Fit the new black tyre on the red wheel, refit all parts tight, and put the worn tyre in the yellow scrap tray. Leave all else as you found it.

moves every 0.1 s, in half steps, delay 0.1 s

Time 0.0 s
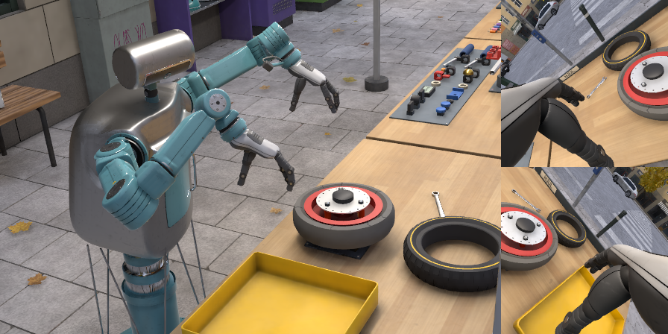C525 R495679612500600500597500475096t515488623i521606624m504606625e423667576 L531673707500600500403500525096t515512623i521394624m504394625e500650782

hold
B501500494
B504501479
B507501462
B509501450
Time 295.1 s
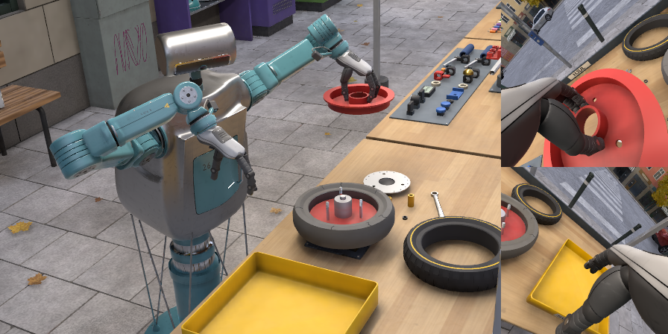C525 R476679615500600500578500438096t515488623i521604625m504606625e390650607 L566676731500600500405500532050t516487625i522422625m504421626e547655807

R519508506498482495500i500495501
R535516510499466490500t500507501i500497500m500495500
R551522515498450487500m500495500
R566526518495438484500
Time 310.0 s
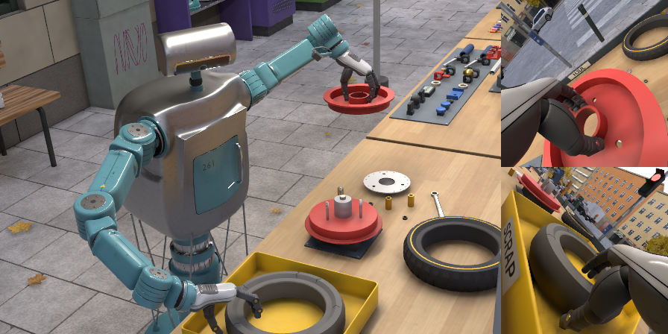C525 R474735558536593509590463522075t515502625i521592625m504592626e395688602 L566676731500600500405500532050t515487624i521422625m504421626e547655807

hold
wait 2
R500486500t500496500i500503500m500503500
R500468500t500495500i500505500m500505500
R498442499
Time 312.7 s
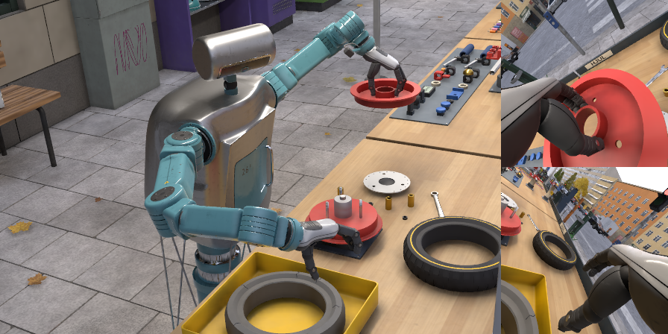C525 R528696553534593516585463538085t515497625i521596625m504597626e442676581 L586677740499600500401499514050t515487624i521422625m504421626e553655811

hold
hold
hold
hold
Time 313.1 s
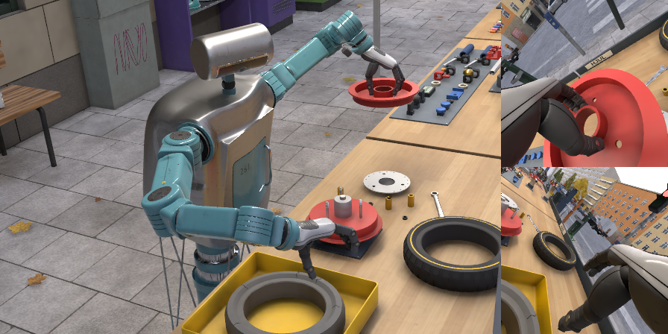C525 R526696554534593515584462538085t515497625i521596625m504597626e441676581 L585676740500600500401500514050t515487624i521422625m504421626e553655811

R510500510
R527500522
R550500541501498498500
R572500560
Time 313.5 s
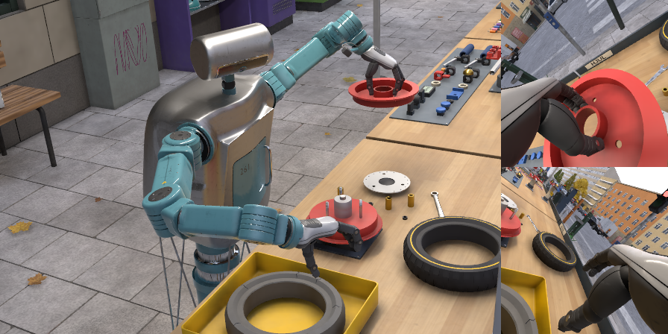C525 R530696557535593515584462538085t515497625i521596625m504597626e443677581 L585676740500600500401500514050t515487624i521422625m504421626e553655811

R588500576501496498500
R594500582501496498500e550500505
R598500584502498496500e556494506
R599498582502498496500
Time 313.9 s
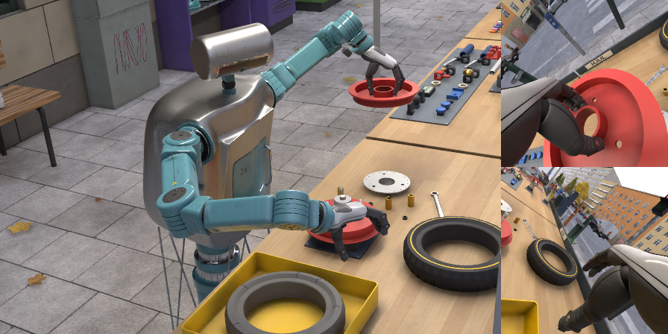C525 R550696573535592517583461540085t515497625i521596625m504597626e453677582 L585676740500600500401500514050t515487624i521422625m504421626e553655811

R597500581502496496500
R597500581
R596504583501498498500
R592512578501498498500e578498532
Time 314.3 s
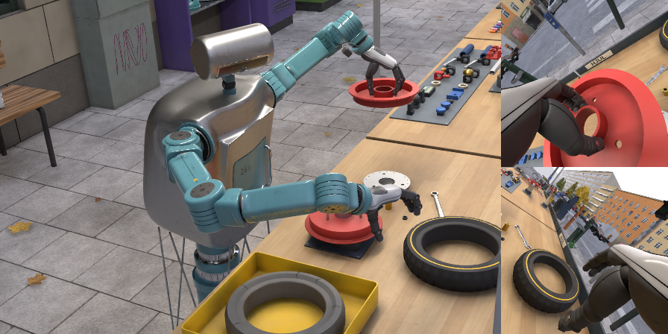C525 R571696590536591519581459541085t515497625i521596625m504597626e470677587 L585676740500600500401500514050t515487624i521422625m504421626e553655811

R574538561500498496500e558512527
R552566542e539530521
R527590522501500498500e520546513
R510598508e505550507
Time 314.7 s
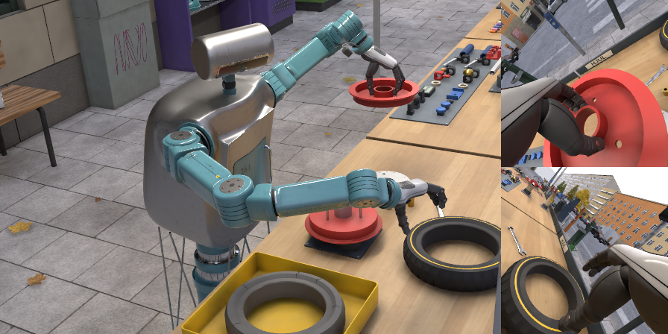C525 R585706603537591520580458543085t515497625i521596625m504597626e480682592 L585676740500600500401500514050t515487624i521422625m504421626e553655811

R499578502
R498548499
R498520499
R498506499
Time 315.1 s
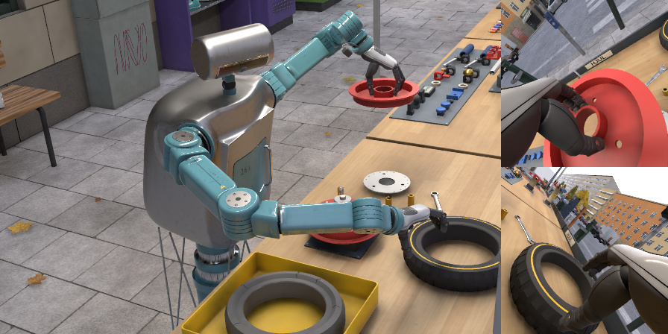C525 R586721603538590520580457542085t515497625i521596625m504597626e480688592 L585676740500600500401500514050t515487624i521422625m504421626e553655811

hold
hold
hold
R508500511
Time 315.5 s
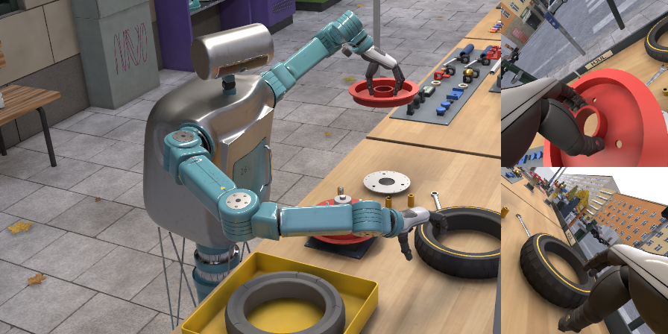C525 R586721603538590520580457542085t515497625i521596625m504597626e479689592 L585676740500600500401500514050t515487624i521422625m504421626e553655811

R519500524
R533500543
R542500555
R537500548
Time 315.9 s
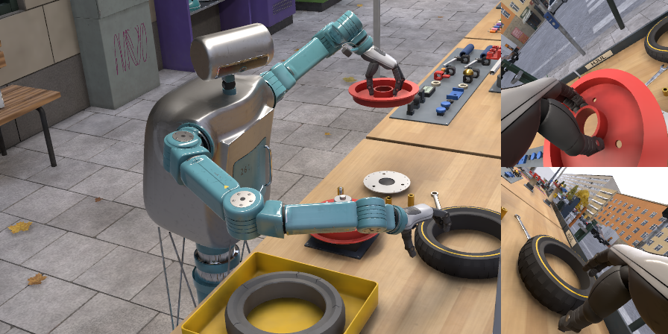C525 R591721610537591520580457542085t515497625i521596625m504597626e485689596 L585676740500600500401500514050t515487624i521422625m504421626e553655811

R526500532
R512500516
hold
hold
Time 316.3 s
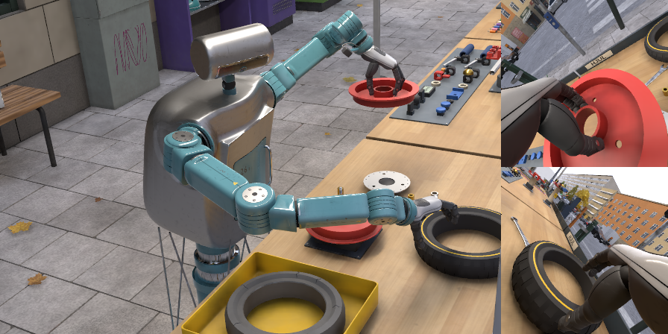C525 R596721615537591520580458542085t515497625i521596625m504597626e489689598 L585676740500600500401500514050t515487624i521422625m504421626e553655811

hold
R500512500
R500526500
R501540503e506514506
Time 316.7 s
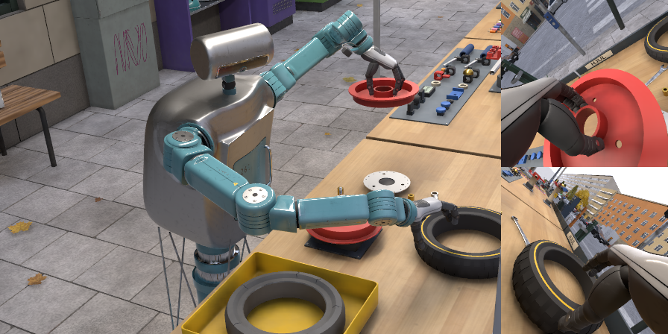C525 R596724616538590520580457542085t515497625i521596625m504597626e489690599 L585676740500600500401500514050t515487624i521422625m504421626e553655811

R501546503
R502546501
R500544500 Lt502470493i500519497m500512497
R500536500499498502500
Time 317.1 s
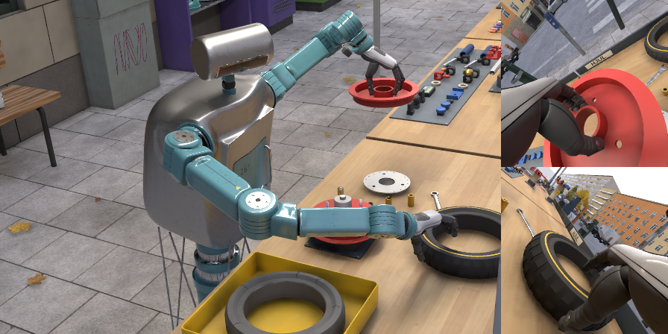C525 R596734616538590520580457542085t515497625i521596625m504597626e490695601 L585676740500600500401500514050t515487624i521422625m504421626e553655811

R499528502
R500514500
hold
hold
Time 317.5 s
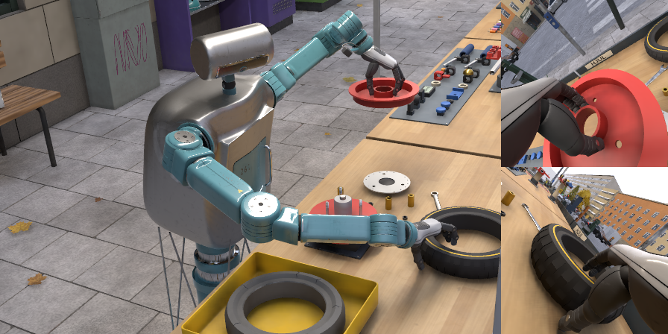C525 R596738616537591520580458543085t515497625i521596625m504597626e490697602 L585676740500600500401500514050t515487624i522422626m504421626e553655811

hold
Rt500504500i500495500m500495500
hold
Rt500504500i500495500
Rt500504500i500495500m500495500
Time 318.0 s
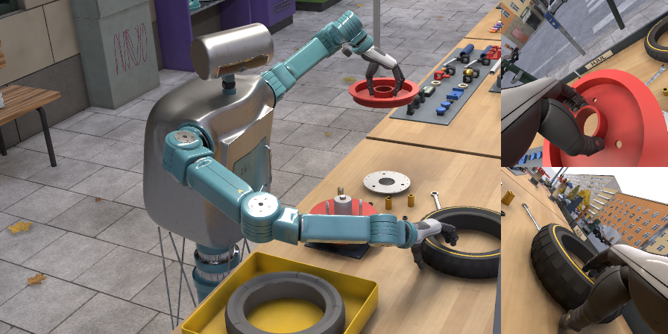C525 R596738616537591520580458543076t515501625i521592625m504592626e490697602 L585676740500600500401500514050t515487624i522422626m504421626e553655811

Rt500504500i500495500m500495500
Rt500504500i500495500m500495500
Rt500504500i500495500m500495500
Rt500504500i500495500m500495500
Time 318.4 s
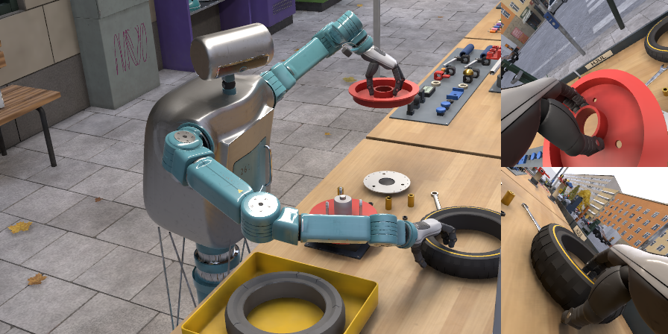C525 R596737616537591520580458543065t515505625i521585625m504586626e490697602 L585676740500600500401500514050t515487624i522422626m504421626e553655811

Rt500504500i500495500m500495500
Rt500504500i500495500m500495500
Rt500504500i500495500m500495500
Rt500504500i500495500m500495500
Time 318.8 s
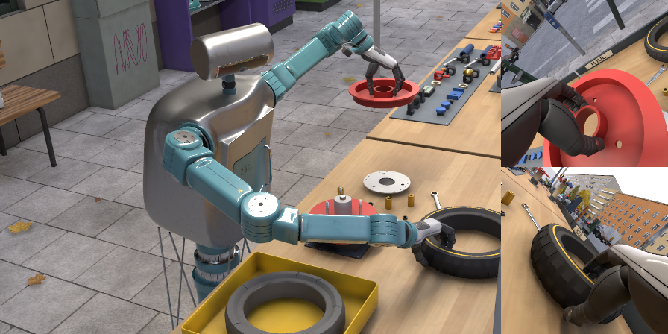C525 R596738616537591520580458543054t515510625i521579625m504580626e490697602 L585676740500600500401500514050t515487624i522422626m504421626e553655811

Rt500504500i500495500m500494500
Rt500499500i500495500m500494500
Ri500495500m500494500
Ri500495500m500494500
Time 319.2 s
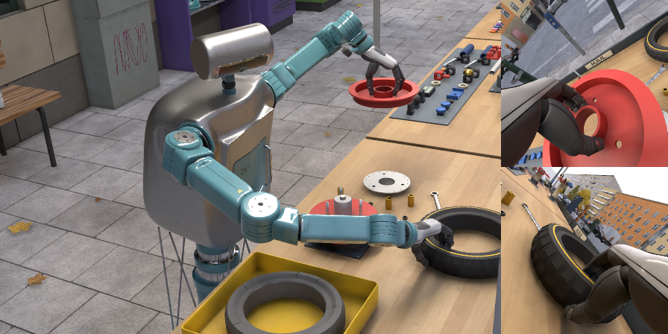C525 R596738616537591520580458543047t515511625i521573625m504573626e490697602 L585676740500600500401500514050t515487624i522422626m504421626e553655811

Ri500495500m500494500
Ri500495500m500494500
R498500499t500507499m500498499
Rt501520497i500489497m500495497
Rt502531494i500482494m501491496
Rt502533493i499479493m501488496 Lt503470493
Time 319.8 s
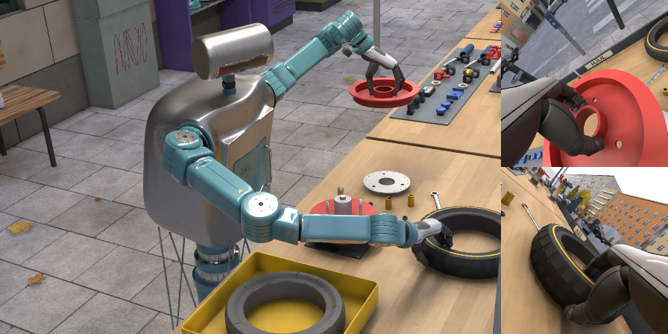C525 R596738616537591520580458543041t515513624i521569626m504569625e490697602 L585676740500600500401500514050t515487624i522422626m504421626e553655811

Rt502534492i499477492m501486495
hold
hold
hold
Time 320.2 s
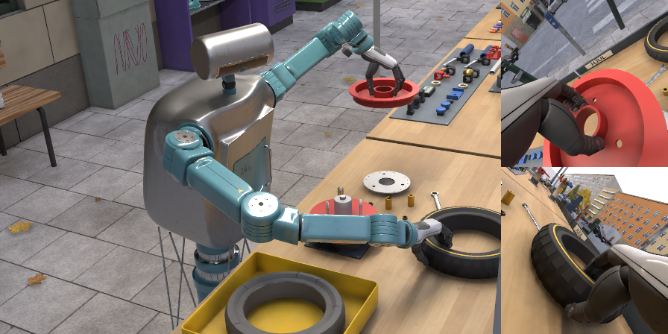C525 R596738616536591520580459543040t516514624i521569625m505568625e490696602 L585676740500600500401500514050t516487624i522421626m504421626e553655811

hold
R498490499
R498478499
R498462499
R497446501
R497442501
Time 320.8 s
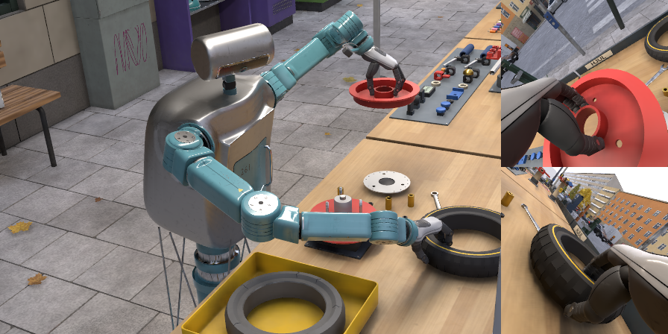C525 R596734616535591520581460543040t516513624i521569625m505569626e490693601 L586676740500600500401500514050t516487624i522421626m504421626e553655811

R498440499
R500424500505500491500
R499412502e492464486
R497402501507500488500e493456484
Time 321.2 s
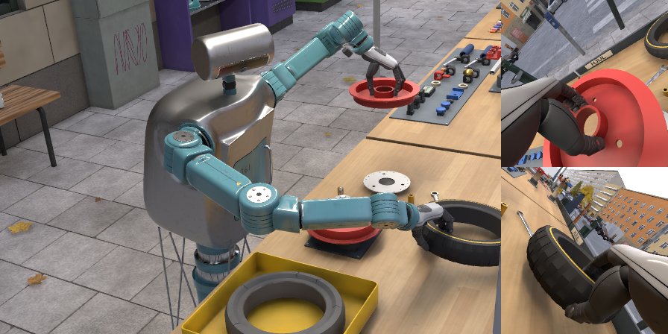C525 R596722616534592519581461543041t513513624i521569626m505569626e490686599 L586676740500600500401500514050t516487624i522421626m504421626e553655811

R497396501e493454487
R496390500506500489500t507534492m500485494e496456491
R489392503506498489500e493458492
R474408506506496489500e482468483
